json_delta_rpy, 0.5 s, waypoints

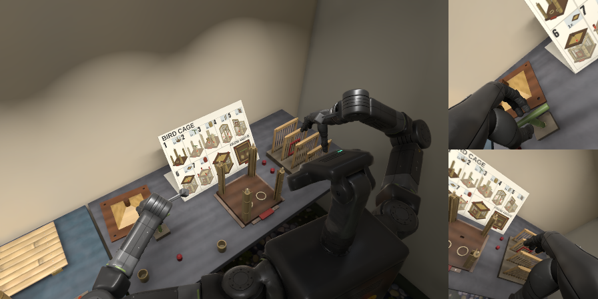R 376 -221 351, 0 0 -100, 100 0 0, 96, tips 15 -12 123, 21 106 124, 4 106 125, -13 107 122, -28 104 102. L 473 344 107, 0 0 -100, -98 -20 0, 21, tips 15 -29 124, 24 -65 126, 6 -65 125, -10 -40 66, -21 -39 59. Base. Camera -188 357 1013, 67 -29 -68, -42 -91 -2

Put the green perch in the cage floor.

{"right": {"position": {"x": 0.1, "y": 0.1, "z": 0.0}}, "left": {"position": {"x": 0.4, "y": -0.5, "z": -29.4}, "rotation": {"roll": 0.0, "pitch": -0.1, "yaw": 0.0}, "grip": 0.05, "thumb": {"thumb_x": 0.1, "thumb_y": -8.1, "thumb_z": 0.8}, "index": {"index_x": 0.1, "index_y": 10.0, "index_z": 0.1}, "middle": {"middle_x": 0.0, "middle_y": 8.4, "middle_z": 0.9}, "ring": {"ring_x": 0.0, "ring_y": -0.1, "ring_z": 0.2}, "little": {"little_x": 0.6, "little_y": 0.1, "little_z": 0.7}}}
